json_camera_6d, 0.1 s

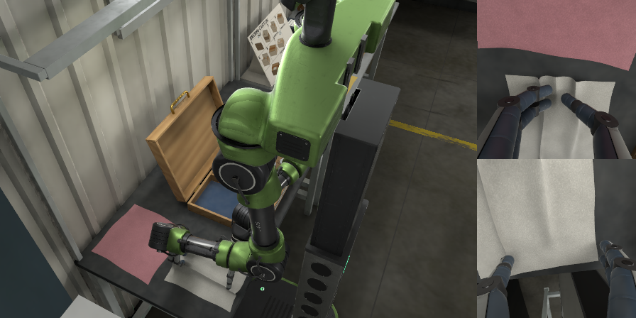R 1 376 1475, 2 65 76, 45 -68 58, 126, tips 0 -75 145, 12 74 147, -12 74 146. L -199 344 1497, 1 69 72, 45 -65 62, 13, tips 0 16 145, 12 -15 146, -12 -14 146. Base. Camera 1357, 0 -69 -73
{"right": {"position": [0.001, 0.376, 1.475], "rotation": [-0.893, -0.328, 0.307, 0.449, -0.682, 0.577], "gripper": 0.126, "thumb": [0.000, -0.075, 0.145], "index": [0.012, 0.074, 0.147], "middle": [-0.012, 0.074, 0.146]}, "left": {"position": [-0.199, 0.344, 1.497], "rotation": [-0.895, -0.319, 0.311, 0.445, -0.650, 0.616], "gripper": 0.013, "thumb": [0.000, 0.016, 0.145], "index": [0.012, -0.015, 0.146], "middle": [-0.012, -0.014, 0.146]}, "base": [0.000, 0.000, 0.000]}

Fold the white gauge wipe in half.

{"right": {"position": [0.001, 0.377, 1.477], "rotation": [-0.894, -0.327, 0.307, 0.448, -0.689, 0.570], "gripper": 0.126, "thumb": [0.000, -0.071, 0.147], "index": [0.012, 0.074, 0.147], "middle": [-0.012, 0.075, 0.146]}, "left": {"position": [-0.199, 0.349, 1.502], "rotation": [-0.895, -0.320, 0.311, 0.446, -0.650, 0.616], "gripper": 0.014, "thumb": [0.000, 0.016, 0.145], "index": [0.012, -0.015, 0.147], "middle": [-0.012, -0.015, 0.146]}, "base": [0.000, 0.000, 0.000]}
